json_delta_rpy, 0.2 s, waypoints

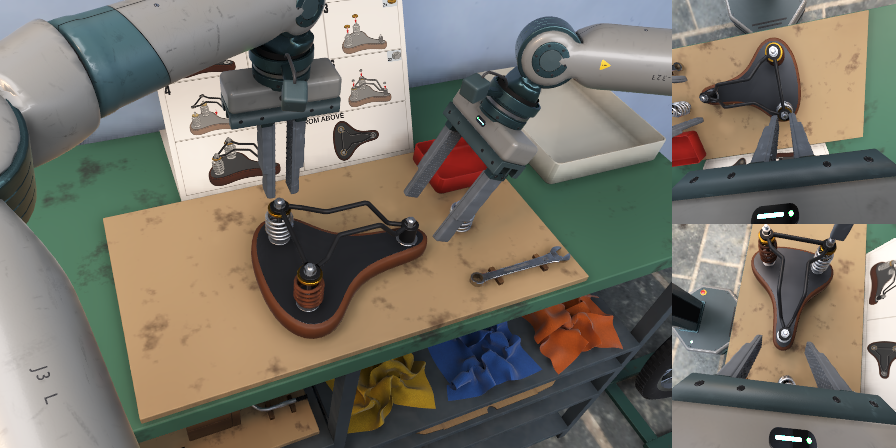R 578 -174 98, 0 42 -91, 100 -1 0, 80. L 639 27 152, 0 0 -100, 2 100 0, 20. Base. Camera 109 207 676, 61 -31 -73, -38 -92 8

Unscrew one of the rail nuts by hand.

{"right": {"position": {"x": -0.2, "y": 1.9, "z": -3.6}, "rotation": {"roll": -0.1, "pitch": 0.0, "yaw": 0.0}}, "left": {"position": {"x": -0.1, "y": 0.0, "z": 0.2}}, "base": {"forward": 0.0, "left": 0.1, "turn_left": 0.0}}
